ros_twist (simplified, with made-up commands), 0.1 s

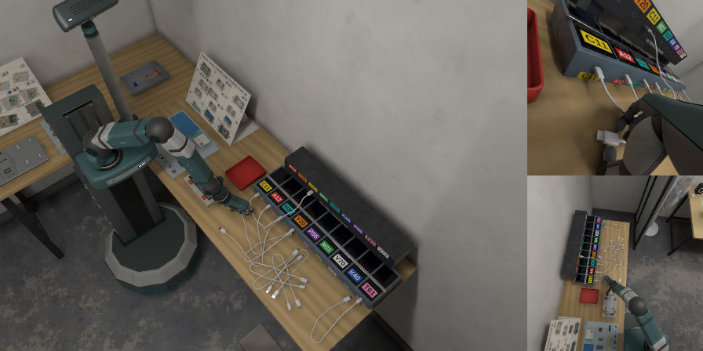R 506 359 -4, 1 0 -100, 79 61 1, 16, tips 17 25 106, 17 69 108, 7 43 75. Base. Camera 1367 -139 1703, -46 34 -82, 63 78 -3

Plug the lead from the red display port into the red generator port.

twist: {linear: {x: 0.000, y: 0.000, z: 0.000}, angular: {x: 0.00, y: 0.00, z: 0.00}}
gripper: {position: 0.012}
thumb: {thumb_x: 0.011, thumb_y: 0.052, thumb_z: 0.000}
index: {index_x: 0.013, index_y: -0.051, index_z: -0.001}
middle: {middle_x: 0.000, middle_y: 0.000, middle_z: 0.000}
cmd_vel: {linear: {x: 0.000, y: 0.000}, angular: {z: 0.00}}
